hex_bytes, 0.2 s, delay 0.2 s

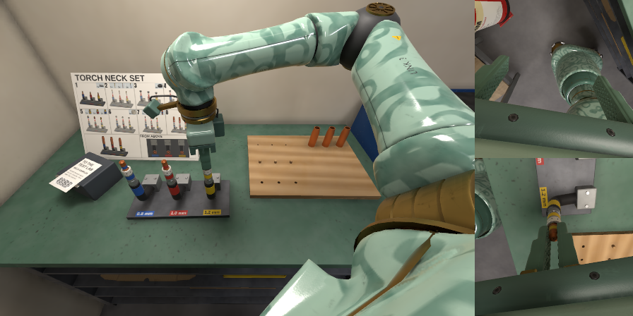R -72 315 315, 0 100 0, -18 0 98, 11. L -409 214 -47, 0 100 0, 77 0 64, 110. Base. Head -40 44. Camera 512, 0 69 72, 100 0 0

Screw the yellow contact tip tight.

7F980680080A7FF9DEFFF800800800800800800000800800800800800
